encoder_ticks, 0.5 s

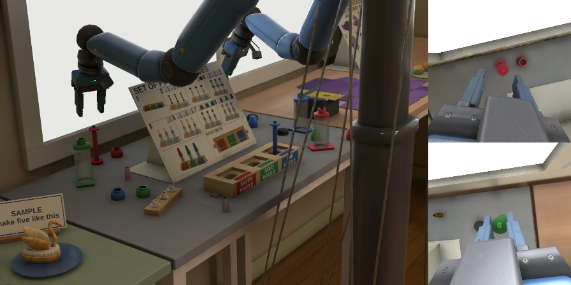R joints 23 25 82 11 -81 -25, 648 -404 1028, 47 2 -88, 6 -100 1, 27. L joints -1 35 69 6 -88 -21, 696 179 1031, 27 -12 -95, -39 -92 0, 52. Torso joints 817. Base. Camera -728 1406 1554, 59 -74 -33, -79 -61 -3
2305,2330,2985,2179,1123,1760,27,2036,2445,2834,2121,1049,1808,52,817,0,0,2048

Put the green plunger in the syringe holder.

2346,2144,3288,2250,904,1551,0,2027,2433,2784,2131,1140,1809,52,817,0,0,2048
